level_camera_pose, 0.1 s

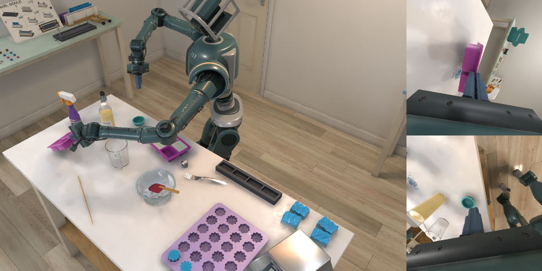R -360 975 1544, -6 95 -30, 64 27 72, 0. L -615 1010 1185, -70 53 48, -45 -85 29, 3. Base. Camera 2053, -1 65 76, 100 2 0
R410744636494595470564527572000 L346752546430553548455415529003 B500500500

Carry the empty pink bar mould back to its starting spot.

L346758546430554547455416529000
